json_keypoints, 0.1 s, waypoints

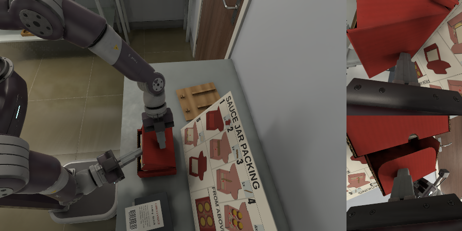R 464 -26 132, 87 47 -14, -47 88 7, 0. L 547 -2 135, 7 -53 -85, 99 13 0, 0. Base. Camera 560 -226 734, 5 48 -87, 100 -9 1
{"right": {"points": [359.7, -83.1, 149.2, 468.6, -35.0, 131.4, 459.3, -17.4, 132.9]}, "left": {"points": [538.6, 61.4, 237.1, 556.6, -0.4, 135.4, 536.8, -3.1, 135.4]}, "base": [0.0, 0.0, 0.000]}

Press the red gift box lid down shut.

{"right": {"points": [349.2, -85.3, 138.7, 458.2, -37.4, 120.2, 448.9, -19.8, 121.7]}, "left": {"points": [533.9, 60.8, 228.7, 551.7, -1.3, 127.1, 531.9, -4.0, 127.2]}, "base": [-1.0, 0.0, 0.000]}
